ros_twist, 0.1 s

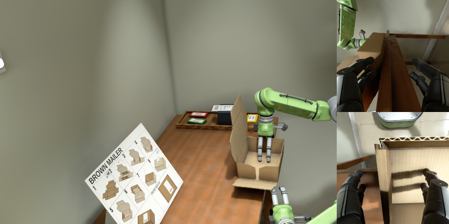R 537 -98 788, 1 2 -100, 3 100 2, 126, tips 18 -74 147, 18 74 147, -18 74 147, -18 -74 147. L 472 192 742, 28 -96 -7, -2 7 -100, 83, tips 18 49 146, 18 -49 146, -18 -47 147, -18 49 146. Base. Camera 374 1415 1638, 34 -86 -38, -94 -32 -12

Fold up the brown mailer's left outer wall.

right_twist: {linear: {x: 0.000, y: 0.000, z: 0.000}, angular: {x: 0.00, y: 0.00, z: 0.00}}
right_gripper: {position: 0.117}
right_thumb: {thumb_x: 0.000, thumb_y: 0.000, thumb_z: 0.000}
right_index: {index_x: 0.000, index_y: 0.000, index_z: 0.000}
right_middle: {middle_x: 0.000, middle_y: 0.000, middle_z: 0.000}
right_ring: {ring_x: 0.000, ring_y: 0.000, ring_z: 0.000}
left_twist: {linear: {x: -0.002, y: -0.078, z: 0.127}, angular: {x: 0.00, y: 0.00, z: 0.00}}
left_gripper: {position: 0.083}
left_thumb: {thumb_x: 0.000, thumb_y: 0.000, thumb_z: 0.000}
left_index: {index_x: 0.000, index_y: 0.000, index_z: 0.000}
left_middle: {middle_x: 0.000, middle_y: 0.000, middle_z: 0.000}
left_ring: {ring_x: 0.000, ring_y: 0.000, ring_z: 0.000}
cmd_vel: {linear: {x: 0.000, y: 0.000}, angular: {z: 0.00}}
